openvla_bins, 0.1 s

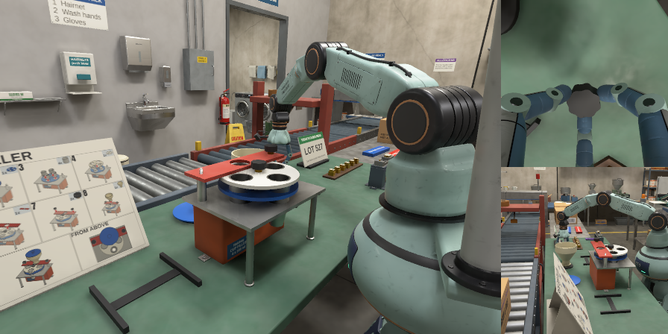R 115 -14 1220, -2 95 30, 49 -25 84, 31, tips 0 -25 146, 21 12 146, -18 11 146. Base. Camera 426, 2 -95 -30

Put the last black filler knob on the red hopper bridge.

126 113 118 129 118 125 29 128 128 128 128 128 128 128 127 128 128 128 128
